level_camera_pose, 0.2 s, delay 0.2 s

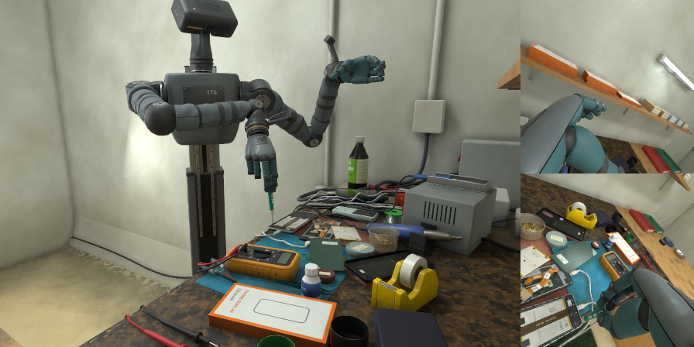R 21 222 844, 6 100 -3, 9 -4 -99, 2, tips 15 37 124, 25 55 126, 6 53 125, -10 42 58, -22 41 53. L 249 -69 923, -39 24 -89, -87 23 44, 96, tips 15 12 123, 21 -106 124, 4 -106 125, -13 -107 122, -28 -104 102. Camera 342, 0 22 98, 100 1 0
R505555461506600497509496401002t500500500i500500500m500500500r500500500l500500500 L562483481461524411413523544096t500500500i500500500m500500500r500500500l500500500

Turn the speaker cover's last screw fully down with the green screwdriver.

R506553461507600499525497403000t501504499i498496499m500499500r500499501l501499501 L563483481461524411413523544096
